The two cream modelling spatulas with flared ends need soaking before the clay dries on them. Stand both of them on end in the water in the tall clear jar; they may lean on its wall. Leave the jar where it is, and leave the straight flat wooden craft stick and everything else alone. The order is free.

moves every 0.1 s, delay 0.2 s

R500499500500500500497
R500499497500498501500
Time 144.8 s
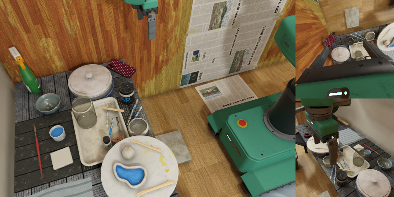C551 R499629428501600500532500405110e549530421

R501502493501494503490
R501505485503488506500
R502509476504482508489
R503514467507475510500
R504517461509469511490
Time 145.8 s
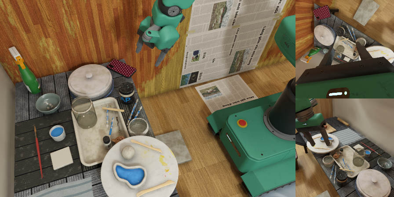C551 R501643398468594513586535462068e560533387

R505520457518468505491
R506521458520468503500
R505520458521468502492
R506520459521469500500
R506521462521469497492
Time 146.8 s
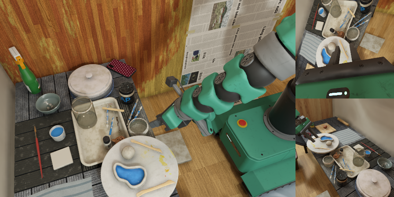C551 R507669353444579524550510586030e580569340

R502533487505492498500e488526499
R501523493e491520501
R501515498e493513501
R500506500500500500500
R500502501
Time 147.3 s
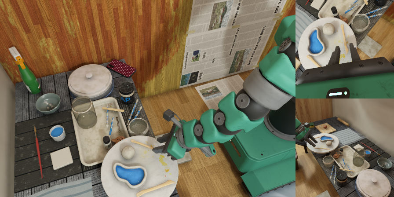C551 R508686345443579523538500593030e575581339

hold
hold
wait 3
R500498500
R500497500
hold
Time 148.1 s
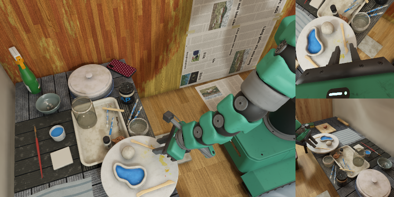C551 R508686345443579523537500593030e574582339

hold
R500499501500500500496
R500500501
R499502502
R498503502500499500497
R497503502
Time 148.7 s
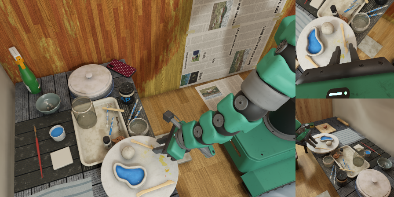C551 R508686345443579523537500593026e574582339

R497503503e494502501
R498504502
R500504501
R501504501
R501504500
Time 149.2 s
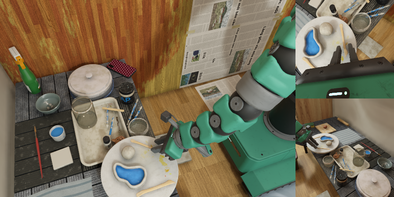C551 R506689347443579523537500593023e572584341

R500505500
R500504500
R499504500
R500499500
hold
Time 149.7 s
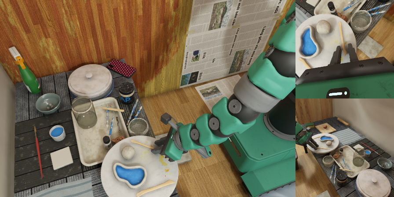C551 R506691347443579523537500593023e571586341

hold
hold
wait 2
R499498499
R499498499500500500496
hold
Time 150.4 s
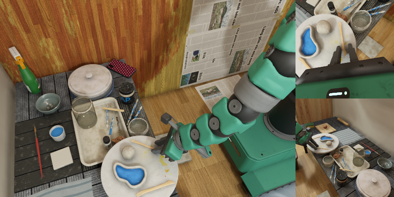C551 R506691347443579523537500593023e571586341

R500498499500500500496
hold
R500498500500500500496
hold
R500499500500500501497
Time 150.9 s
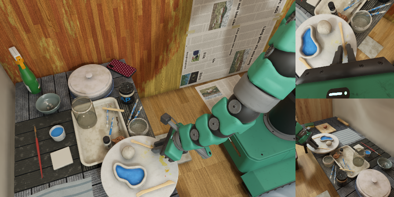C551 R506691347443579523537499593011e571585341

hold
hold
R501496500
R501493500
R500485500
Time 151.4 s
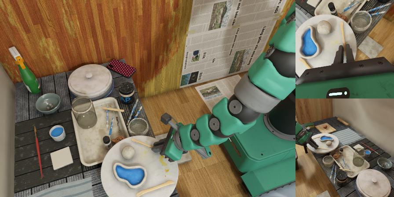C551 R506691347442578523537500593009e571586341

R500478501
R498471502500500499500
R495468503
R493470503
R492477504
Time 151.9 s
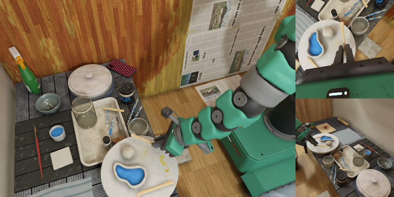C551 R505680347443579522536500593009e573574339

R494486504
hold
hold
hold
R498495501497503502500
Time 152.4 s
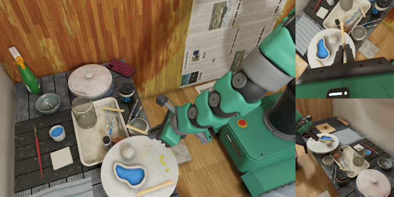C551 R503672349443579522536500593009e572568340

R495491503494507503500
R492485505490512504500
R488481507485517504500
R483477510479522505500
R478476512476526506500
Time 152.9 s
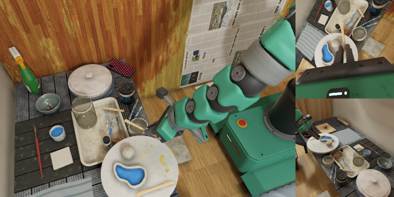C551 R499666351442579521552516584009e571564342

R475477513475528506500
R474479514474528505500
R473481516474528504500
R472483517475528504500
R469486518475529503500
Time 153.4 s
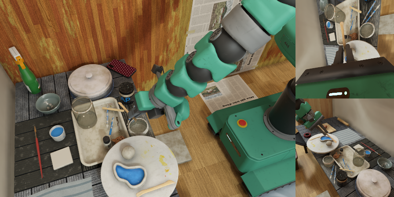C551 R486655358444582513581551529009e561554356

R468488517476529503500
R468491519476529502500
R467492519475529502500
R467494519476529501500
R467496520477530500500
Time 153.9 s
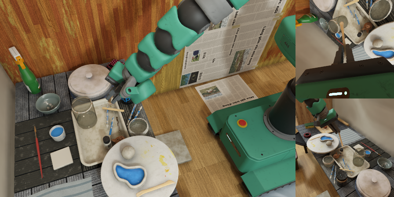C551 R468650369445584506574551457009e547552374

R465496520476530500500
R465499521476530500500
R466501521478529499500
R467501518480526499500
R473505516484522498500
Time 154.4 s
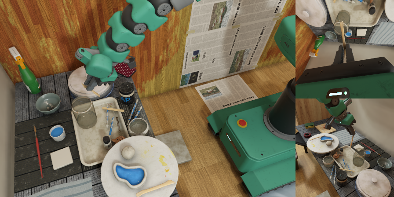C551 R449649380448586498533518407009e534560389

R478504512488518499500
R486504506492511500500
R493501504495506500500
R496500502498503500500
R498499500
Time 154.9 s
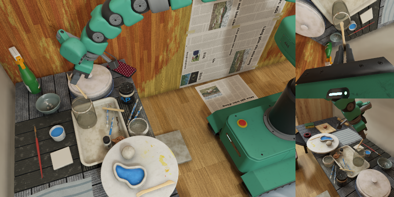C551 R438651387450586495504497400009e528572394

R500499500500500501500
R500499500
hold
hold
hold
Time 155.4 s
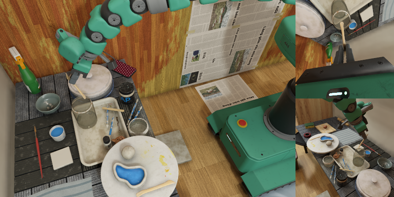C551 R438651387449586495503496400009e527572394

R497502499500501500500
R494508499
R492518498500501500500
R492525498
R497533498
R501533498
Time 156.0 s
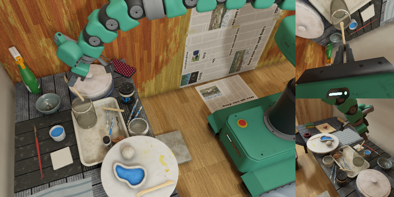C551 R435657386449586496502496400009e525583393

R504535498
R504532498
R503527498
R503523498
R502518499
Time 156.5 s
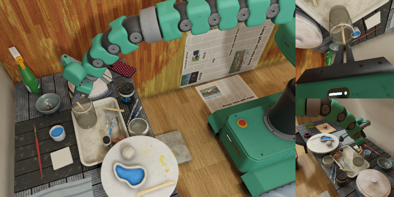C551 R435676385449586496502496400009e525597392

R502513500
R501508500
R501505500
hold
hold
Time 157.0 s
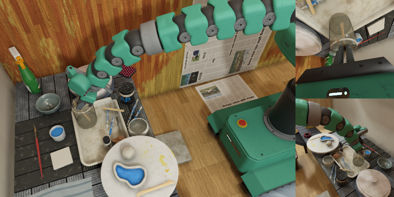C551 R436684385449586496502496400009e525603392

hold
hold
R500499500500500500504
R500498500
R501493499500501500500
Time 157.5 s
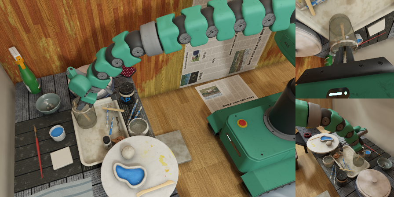C551 R436685385449586496502496400009e525604392

R503486499499502500500
R506474497497504498500
R510464493494509496500
R520465485489520492500
R528468477485529489503
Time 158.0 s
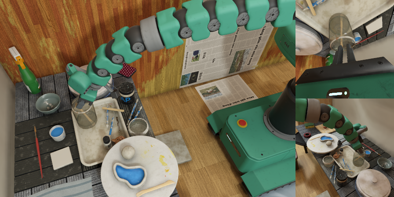C551 R438677383450587495496493400013e526591390

R535479471483534490500
R537488469483536494505
R539494467483536495500
R540496467483536496503e527483475
R538499468484535497500
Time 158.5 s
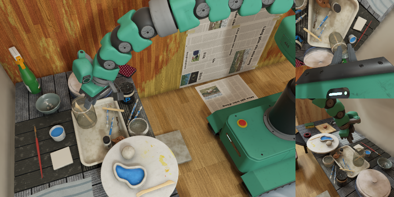C551 R455666369459591494441469425018e535573378

R536499469484533497500
R535501472485531497500e526495484
R532500473486529497500e523494488
R531500473487528497505e520493489
R532501474487528498500e520495490
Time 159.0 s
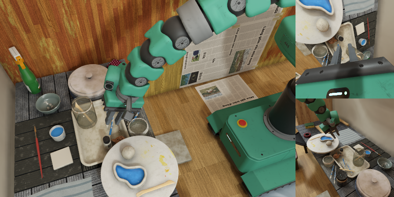C551 R475665352459591491410458486021e550568369

R532501472485528498500e522498492
R523501480489521498500e514499494
R511500492495509499500e501496501
R502499499e494495504
Re491495502
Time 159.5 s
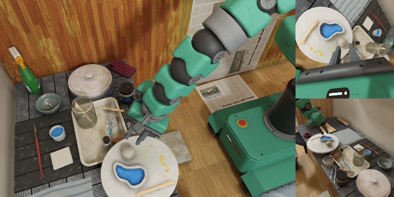C551 R490666339457590490414463535026e558566366

R500498501e492493503
Re491494501
Re491494500
hold
R500498500e493494499
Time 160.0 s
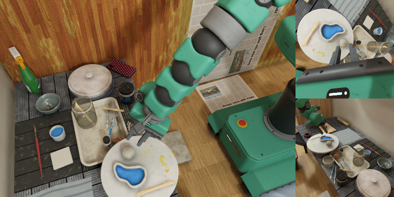C551 R490666339457590490414463536026e554563366

Re492493497
hold
hold
R500498501
Re495494493
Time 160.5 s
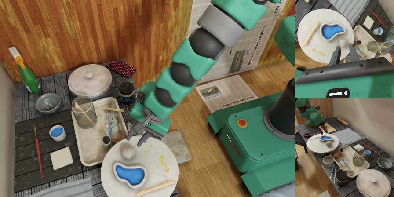C551 R490666339457590490414463536026e552561365

Re495493491
Re494492489
hold
hold
Re499499494
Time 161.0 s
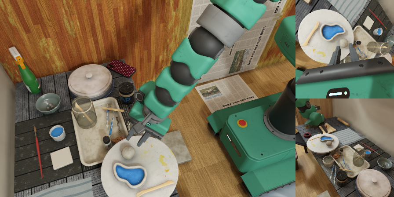C551 R489665338457590489414463536026e551559363

Re500498494
hold
hold
hold
hold
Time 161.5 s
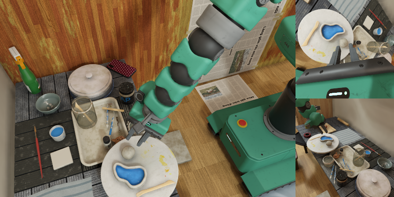C551 R490666339457590490414463536026e551558361

Re502500495
Re502500494
Re503501493
Re504501492
Re505501491
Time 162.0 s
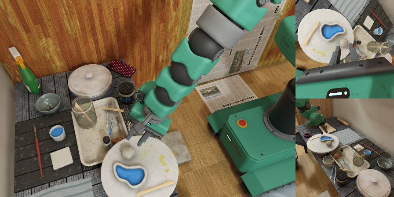C551 R490666339457590489414463536026e551558361

Re506502490
Re507502489
Re508503489
Re509503488
Re510504487
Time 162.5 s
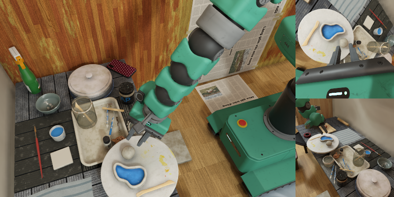C551 R490666339457590489414463536026e551558361

Re511505487
Re513506487
Re514507486
Re516508486
Re518510486
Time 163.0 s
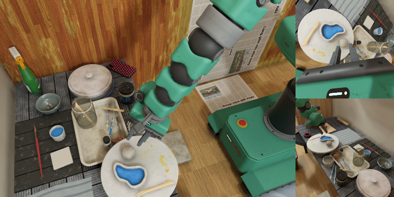C551 R490666339457590489414463536026e551558361

Re520512487
R502499498499503500500
R517501486492515499500e518500475
R532504473484527499504
R535506470481531499500e539506460
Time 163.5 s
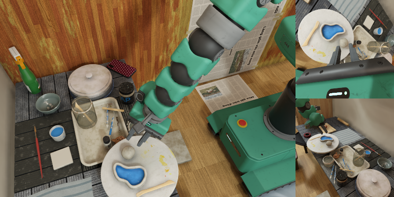C551 R490666339457590490415464538026e551558361

R530507475483527500500e534508468
R524507478485522500500e525509476
R516506483489515500500
R510508490493509500500
R509510494494507501500
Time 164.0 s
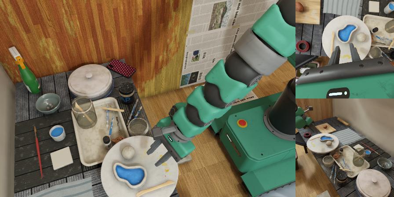C551 R507670324450585486447483583030e570562341

R509509494494506502500
R509508494495506501500
R507507492495506501500
R507507492494506502500
R508513493494507502500e481510513
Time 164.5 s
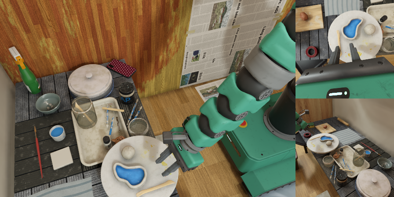C551 R511675320446583483459492591030e571566338

R508522493494507502500
R510529496495507502500
R508528500497505501500
R504514501e494518511
R501502500
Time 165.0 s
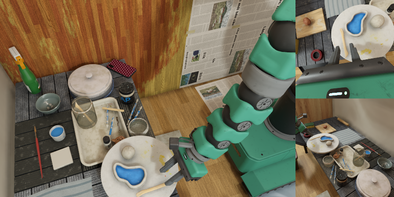C551 R515685316442579481469500595030e566575341

R501500500
hold
hold
R500498500500500500496
R500500500
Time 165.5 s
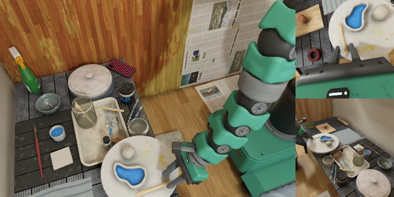C551 R515687316442579481470500595030e565577343

R499502499500499501500
R498504499
R498504500500499500500e498506505
R499504500
R500504500
